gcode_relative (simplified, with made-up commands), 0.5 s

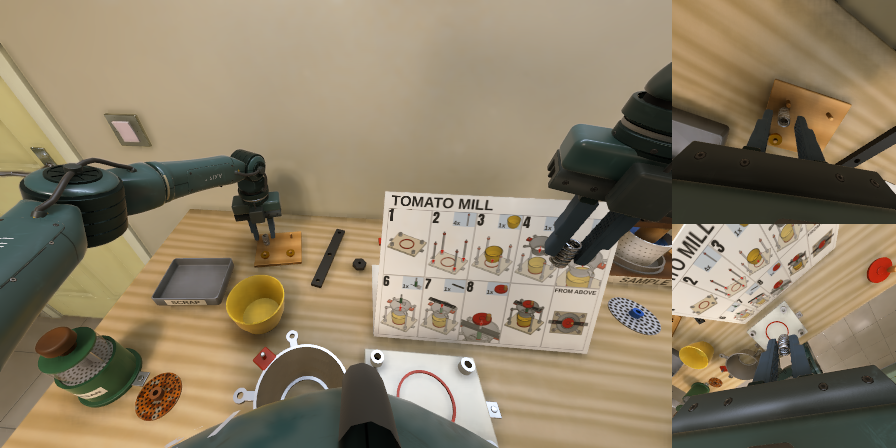R 332 -233 334, 0 0 -100, -42 -91 0, 17. L 607 245 47, 0 0 -100, 28 -96 0, 32. Base. Head 5 42. Camera 113 7 547, 74 6 -67, 9 -100 0

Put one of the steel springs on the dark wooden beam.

T1 G91 G1 X0.0 Y0.0 Z0.0 A0.0 B0.0 C0.0 S13.3
T2 G91 G1 X0.1 Y-0.4 Z-12.3 A0.0 B0.0 C0.0 S13.8
